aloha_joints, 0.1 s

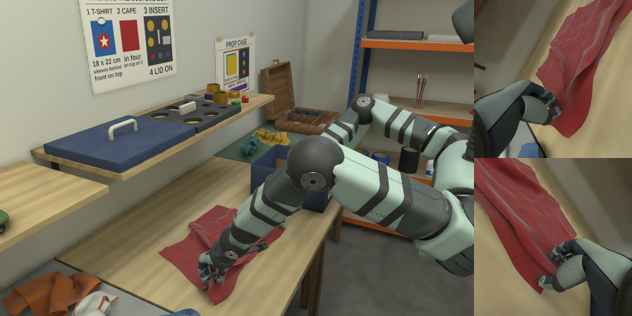R joints 108 21 49 100 42 25 -19, 556 -105 19, 0 1 -100, 100 6 0, 41, tips 13 15 104, 18 66 105, 3 71 105, -11 69 102. L joints 126 23 6 99 -5 2 -41, 567 237 43, -1 0 -100, -93 38 1, 0, tips 14 -37 102, 18 -49 104, 3 -49 104, -11 -45 102. Torso joints 689. Base. Camera 161 860 693, 45 -81 -39, -88 -48 0
[2.198, 0.406, 0.108, 1.720, -0.096, 0.039, -0.720, 0.00, 0.014, -0.037, 0.102, 0.018, -0.049, 0.104, 0.003, -0.049, 0.104, -0.011, -0.045, 0.102, 1.880, 0.367, 0.858, 1.742, 0.729, 0.428, -0.325, 0.51, 0.013, 0.015, 0.104, 0.018, 0.066, 0.105, 0.003, 0.071, 0.105, -0.011, 0.069, 0.102, 0.689, 0.000, 0.000, 0.000]

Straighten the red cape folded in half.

[2.198, 0.406, 0.108, 1.720, -0.096, 0.039, -0.720, 0.00, 0.014, -0.046, 0.098, 0.017, -0.042, 0.102, 0.003, -0.047, 0.103, -0.011, -0.046, 0.102, 1.873, 0.362, 0.854, 1.734, 0.723, 0.436, -0.328, 0.53, 0.013, 0.012, 0.104, 0.018, 0.067, 0.106, 0.003, 0.069, 0.105, -0.011, 0.068, 0.102, 0.689, 0.000, 0.000, 0.000]
